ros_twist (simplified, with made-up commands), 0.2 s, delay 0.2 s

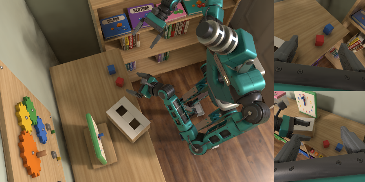R 369 -276 342, 77 46 -44, 57 -80 16, 94. L 459 -143 181, 54 -65 -53, -74 -66 6, 94. Camera 612 421 1491, -11 -37 -92, -95 31 -1

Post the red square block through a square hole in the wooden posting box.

right_twist: {linear: {x: 0.000, y: 0.000, z: 0.000}, angular: {x: 0.00, y: 0.00, z: 0.00}}
right_gripper: {position: 0.094}
left_twist: {linear: {x: 0.050, y: -0.116, z: -0.133}, angular: {x: 0.26, y: 0.07, z: 0.13}}
left_gripper: {position: 0.094}
